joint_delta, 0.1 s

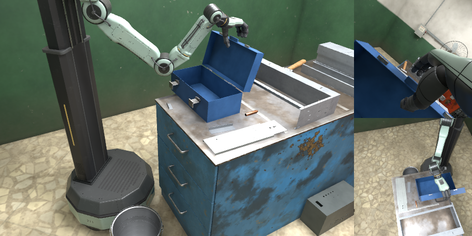R joints -17 43 101 34 -92 -22, 684 332 1128, 20 32 -93, 50 78 37, 80, tips 19 7 149, 27 106 150, 5 106 150, -16 106 145. Torso joints 597. Camera 848 -1235 1642, -24 80 -55, 96 30 0

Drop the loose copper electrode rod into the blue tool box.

R503521512511507517499t500500500i500500500m500499500r500500500
